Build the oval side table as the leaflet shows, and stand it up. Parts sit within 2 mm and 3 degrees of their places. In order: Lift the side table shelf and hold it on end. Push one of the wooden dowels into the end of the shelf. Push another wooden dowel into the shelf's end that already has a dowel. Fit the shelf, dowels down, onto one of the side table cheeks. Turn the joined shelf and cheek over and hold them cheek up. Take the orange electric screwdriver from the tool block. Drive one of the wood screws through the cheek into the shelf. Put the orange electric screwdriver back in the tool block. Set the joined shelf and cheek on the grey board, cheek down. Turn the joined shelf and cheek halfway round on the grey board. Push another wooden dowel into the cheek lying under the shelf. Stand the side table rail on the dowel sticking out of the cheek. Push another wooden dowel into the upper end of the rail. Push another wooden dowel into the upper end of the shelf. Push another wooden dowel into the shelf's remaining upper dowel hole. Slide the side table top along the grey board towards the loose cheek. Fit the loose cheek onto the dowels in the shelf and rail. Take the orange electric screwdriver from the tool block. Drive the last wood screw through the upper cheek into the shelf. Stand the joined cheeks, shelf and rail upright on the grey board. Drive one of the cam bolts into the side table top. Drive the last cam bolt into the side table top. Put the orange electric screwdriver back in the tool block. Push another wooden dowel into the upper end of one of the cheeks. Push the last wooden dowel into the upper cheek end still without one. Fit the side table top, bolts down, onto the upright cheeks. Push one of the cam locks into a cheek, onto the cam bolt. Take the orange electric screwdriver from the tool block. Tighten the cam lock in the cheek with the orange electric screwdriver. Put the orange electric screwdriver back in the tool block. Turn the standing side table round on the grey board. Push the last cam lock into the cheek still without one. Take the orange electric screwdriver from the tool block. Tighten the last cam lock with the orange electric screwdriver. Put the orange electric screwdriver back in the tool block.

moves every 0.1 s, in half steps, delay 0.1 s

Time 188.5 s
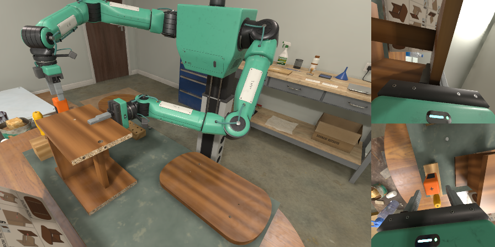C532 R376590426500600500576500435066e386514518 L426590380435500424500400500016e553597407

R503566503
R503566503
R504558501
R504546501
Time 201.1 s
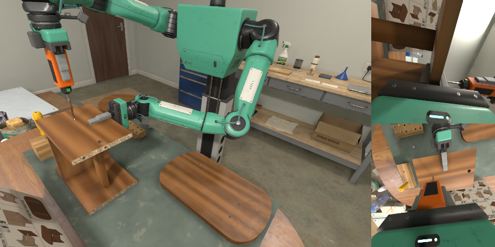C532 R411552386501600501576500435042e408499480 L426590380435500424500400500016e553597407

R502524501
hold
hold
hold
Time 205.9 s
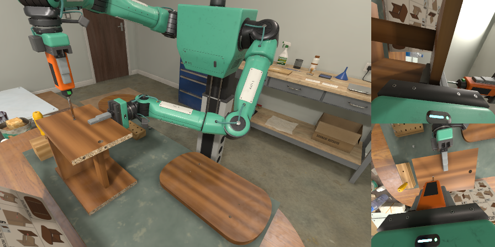C532 R411554386500600501577500436042e408500480 L426590380435500424500400500016e553597407

R503524503
hold
hold
hold
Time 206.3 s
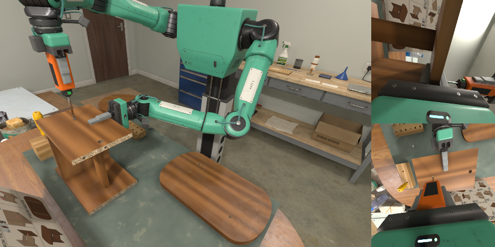C532 R411554386500600501577500436042e408500480 L426590380435500424500400500016e553597407

hold
hold
hold
hold
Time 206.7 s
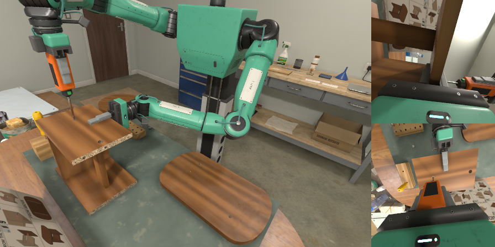C532 R411554386500600501577500436042e408500480 L426590380435500424500400500016e553597407

hold
R504524501
hold
R503524503
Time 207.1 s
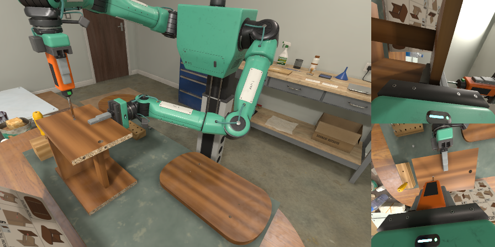C532 R411554386500600501577500436042e408500480 L426590380435500424500400500016e553597407

hold
R503524503
hold
hold
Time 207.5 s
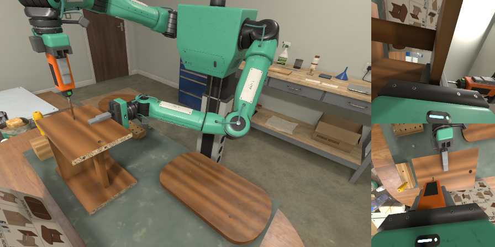C532 R411554386500600501577500436042e408500480 L426590380435500424500400500016e553597407

R503524503
hold
R503526503
hold
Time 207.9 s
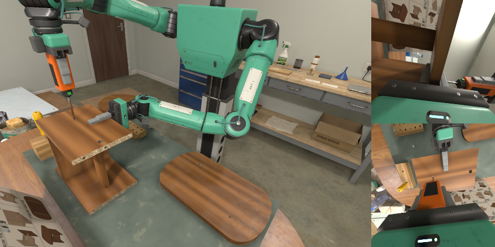C532 R411554386500600500577500436042e408500480 L426590380435500424500400500016e553597407

hold
hold
hold
hold
hold
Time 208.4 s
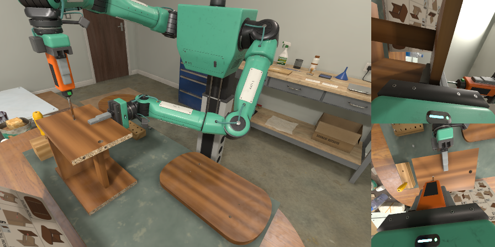C532 R411555386500600500577500436042e408500480 L426590380435500424500400500016e553597407

hold
R504524501
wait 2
R503524503
hold
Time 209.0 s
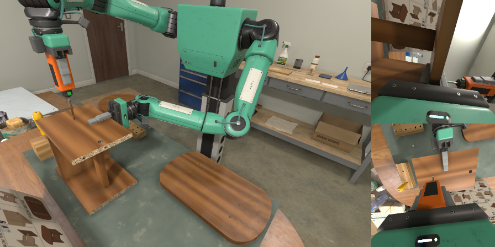C532 R411555386500600501577500436042e408500480 L426590380435500424500400500016e553597407

hold
hold
hold
hold
R503506503
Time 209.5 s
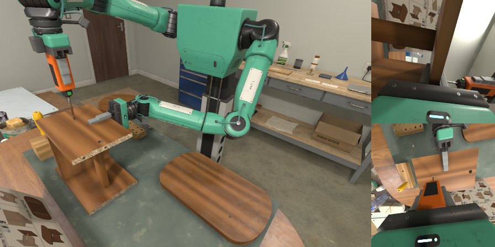C532 R411555386500600501577500436042e408500480 L426590380435500424500400500016e553597407

R503486503
R505464512
R510450528
R513460563
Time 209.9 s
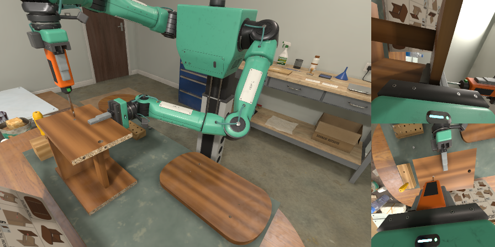C532 R412548390501600501576500435042e407497482 L426590380435500424500400500016e553597407

R519480592
R518498607e452488585
R520510609e456494585
R521522605502500501500e461504582
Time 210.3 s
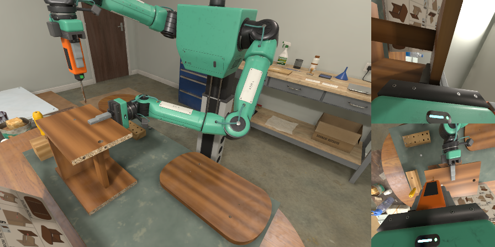C532 R415548410501600500576500435042e396494502 L426590380435500424500400500016e553597407

R520530601e465514577
R521538599e469516576
R520544597500500500500 L504492501
R520546597 L505476497
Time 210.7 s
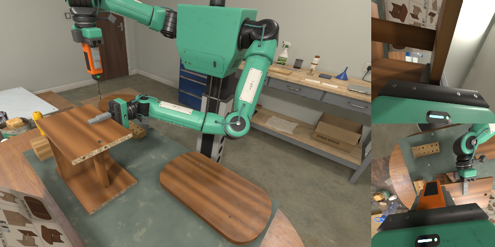C532 R418557431501600501576500435042e389497520 L426590380435500424500400500016e553597407

R520546597 L509458492498502499500
R520546597 L525444474496506501500
R522546595e488524570 L539446456492508506500
R524544590e491524567 L550458441490508505500
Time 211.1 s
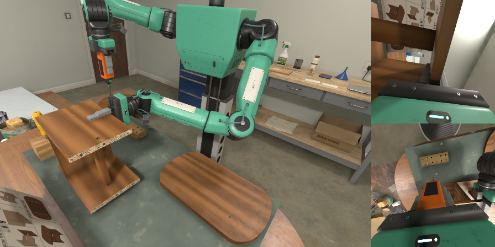C532 R421568452501600500576500435042e385503537 L430583375432503427496400499016e559593400

R520540582e494526563 L552470437489510503500
R515532566 L552480435489510501500
R510522547 L550482436492510499500
R507508525 L551484439492508499500
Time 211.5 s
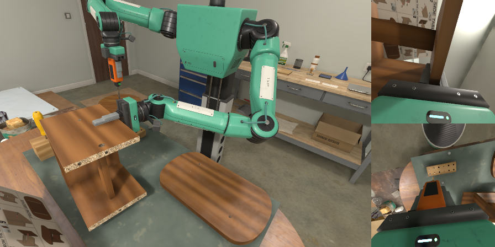C532 R424576466501600501576500435042e384508550 L440579361425502433494400504016e574587391

L553486439491508501500e559468473
R506496502499500502500 L554486437491510501500e558468475
L552484437491510501500
L551488439492510499500
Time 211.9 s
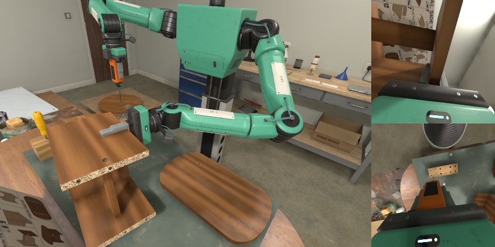C532 R424577467500600501576500435042e384508551 L451578347420501440493401508016e589579385

L550486441492510499500
L553486439492508499500
L553486439491508501500
L550486441492508499500
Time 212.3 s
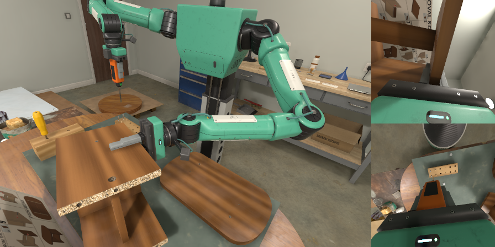C532 R424577467500600501576500435042e384508551 L463577332414500449492401513016e600574383

L550488441492508499500
L550486441492510499500
L550488441491510501500
L550490441494508500500
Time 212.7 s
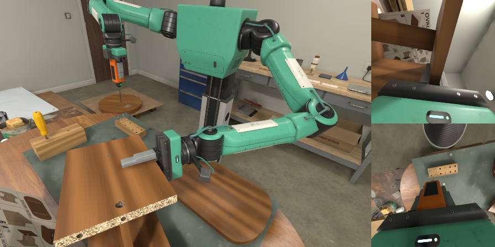C532 R424577467500600501576500435042e384508551 L473577320410501456491402517016e607572384

L548492442492508499500
L547496444491508501500
L545502451489508503500
L528508486484506499500
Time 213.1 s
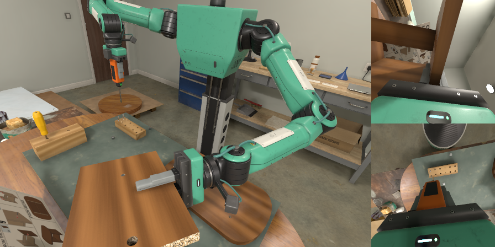C532 R424577467500600501576500435042e384508551 L484580306407502464489403524016e607576386

L508502521474502496500
L488494557466502493500
L478496577463500490500
L472500581462500488500
